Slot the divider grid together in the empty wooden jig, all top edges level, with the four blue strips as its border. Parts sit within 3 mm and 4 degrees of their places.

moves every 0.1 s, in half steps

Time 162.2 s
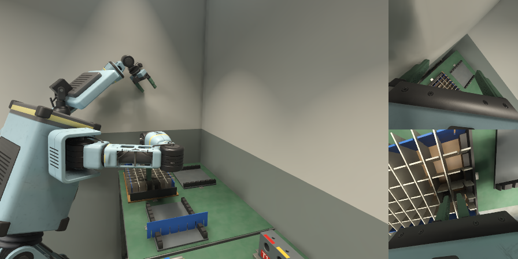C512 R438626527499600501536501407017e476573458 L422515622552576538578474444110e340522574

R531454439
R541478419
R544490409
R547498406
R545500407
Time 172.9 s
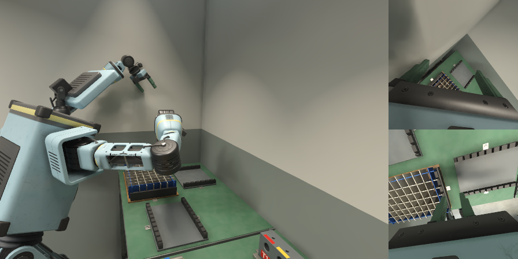C512 R463597506500600500536500407030e474566433 L422515622552576538578474444110e340522574

done
